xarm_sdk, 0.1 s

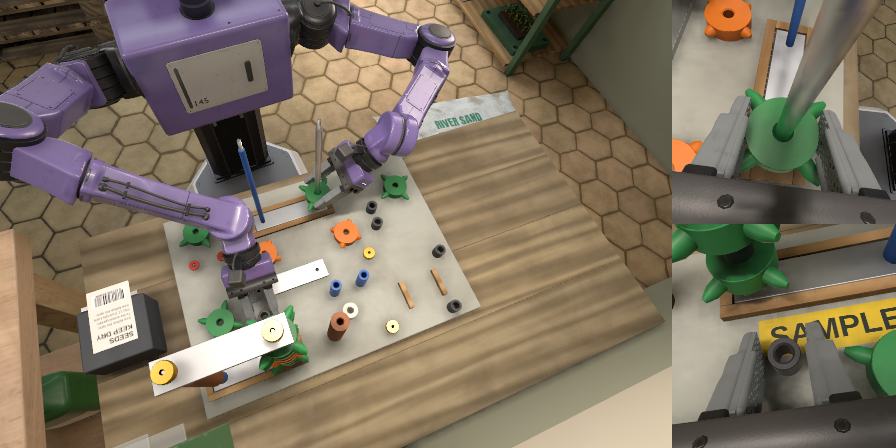R 630 -102 35, 76 -5 -64, -6 -100 0, 35. L 435 95 81, -5 -77 -64, -100 6 0, 52. Base. Camera 785 -66 786, -34 22 -91, 42 91 6
right.set_servo_cartesian([630.4, -102.5, 34.5, 179.7, -49.9, -3.4])
right.set_gripper_position(314)
left.set_servo_cartesian([434.7, 95.2, 80.7, 179.8, -50.1, -93.5])
left.set_gripper_position(472)
base.move(0.0, 0.0, 0.0)

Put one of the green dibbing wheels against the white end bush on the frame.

left.set_servo_cartesian([434.5, 95.7, 61.5, 179.9, -49.9, -93.5])
left.set_gripper_position(381)
